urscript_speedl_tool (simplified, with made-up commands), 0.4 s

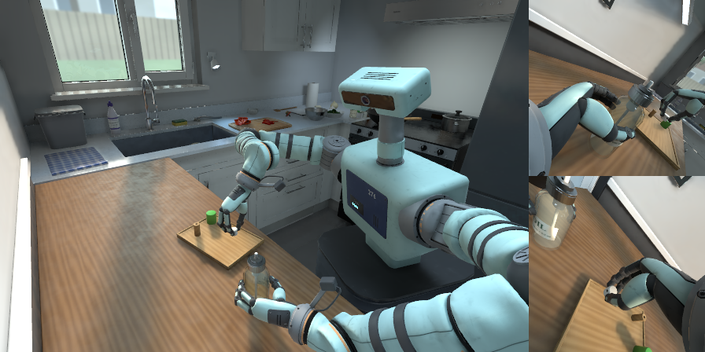R -71 428 596, 0 100 0, -80 0 -61, 9, tips 12 28 104, 21 50 106, 5 49 105. L -7 446 431, -28 17 95, 96 0 28, 48, tips 13 -9 104, 18 -69 105, 3 -70 105. Base. Camera 525, 1 42 91, 100 -2 0

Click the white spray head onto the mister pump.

right: speedl(in_tool([0.154, 0.048, -0.155, 0.00, 0.01, -0.81]), a=5)
right: rq_move(255)
right: set_thumb([0.000, 0.004, -0.002])
right: set_index([-0.002, -0.006, -0.002])
right: set_middle([0.000, -0.004, -0.003])
left: speedl(in_tool([0.000, 0.000, 0.000, 0.00, 0.00, 0.00]), a=5)
left: rq_move(150)
left: set_thumb([0.000, 0.000, 0.000])
left: set_index([0.000, 0.000, 0.000])
left: set_middle([0.000, 0.000, 0.000])
set_base([0.000, 0.000, 0.000])
